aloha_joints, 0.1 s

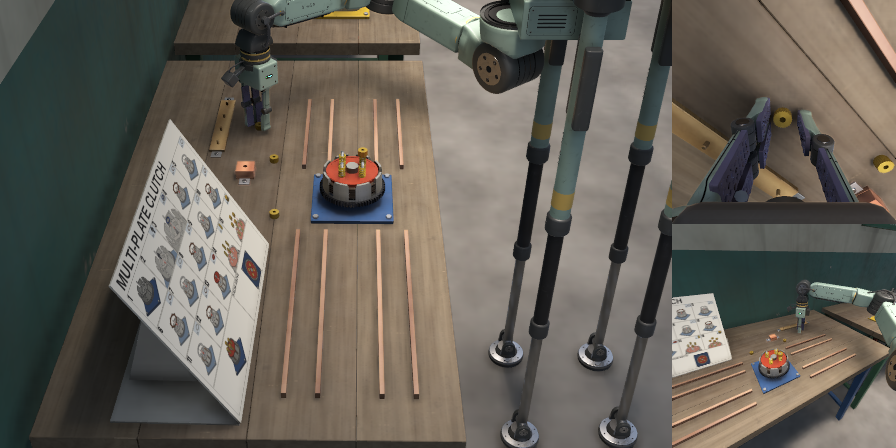R joints 52 98 -84 96 -82 95 0, 750 -29 25, 0 0 -100, -71 71 0, 27. Torso joints 582. Base. Camera 535 1714 1052, 2 -80 -60, -100 -2 -1
[0.907, 1.703, -1.459, 1.683, -1.428, 1.664, 0.007, 0.23, 0.582, 0.000, 0.000, 0.000]

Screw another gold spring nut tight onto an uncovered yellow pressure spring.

[0.908, 1.699, -1.463, 1.685, -1.432, 1.660, 0.007, 0.23, 0.582, 0.000, 0.000, 0.000]
